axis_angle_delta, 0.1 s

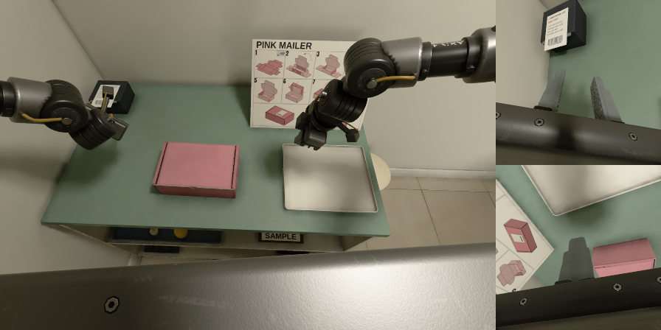R 506 -174 172, 23 21 -95, -95 27 -17, 0. L 624 384 170, 72 28 -63, -22 -77 -60, 36. Base. Camera 116 -2 730, 49 -3 -87, -6 -100 0

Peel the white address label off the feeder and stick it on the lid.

right position: 0.0 -0.1 -0.1; rotation: 0.72 0.63 -0.28 0.1; gripper: 0.0
left position: 2.3 3.0 -1.7; rotation: 0.56 -0.08 -0.83 16.0
base: 0.0 0.0 0.0
